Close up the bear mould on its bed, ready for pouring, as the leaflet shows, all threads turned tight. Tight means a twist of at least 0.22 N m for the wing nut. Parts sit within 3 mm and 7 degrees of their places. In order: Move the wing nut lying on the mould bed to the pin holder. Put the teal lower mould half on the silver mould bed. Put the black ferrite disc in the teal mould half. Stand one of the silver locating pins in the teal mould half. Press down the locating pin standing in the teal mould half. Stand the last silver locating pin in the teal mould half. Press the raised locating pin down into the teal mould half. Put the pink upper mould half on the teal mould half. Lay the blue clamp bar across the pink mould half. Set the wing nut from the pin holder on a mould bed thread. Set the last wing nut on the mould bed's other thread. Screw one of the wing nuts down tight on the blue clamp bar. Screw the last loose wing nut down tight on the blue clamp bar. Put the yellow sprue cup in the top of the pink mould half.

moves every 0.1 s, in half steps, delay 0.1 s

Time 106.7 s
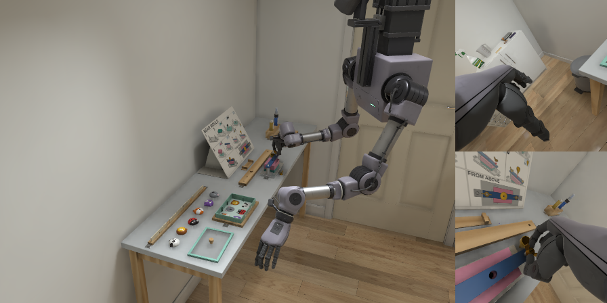C525 R570740752498600505485495599005t515531608i522557610m505545563r488543556l472540551e657690723 L535729523499600500565501576096t515512623i526395624m505394625r484394622l460398603e629682571

hold
R499502502501486498500
R499504502502472497500
R500504503504464498500
R500506503504464498500
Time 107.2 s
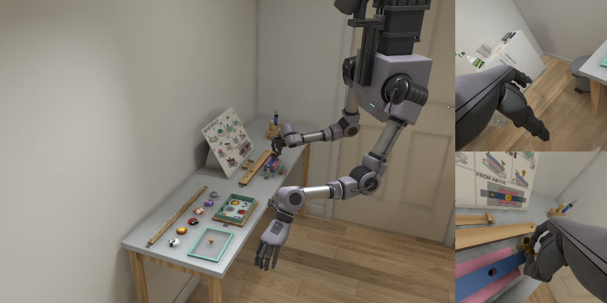C525 R570741752499600506475494597005t515531608i522557610m505545563r488543556l472540551e659689724 L535729523498600500565501576096t515512623i526395624m505394625r484394622l460398603e629682571

R500508503501476498500
R499510502
hold
hold
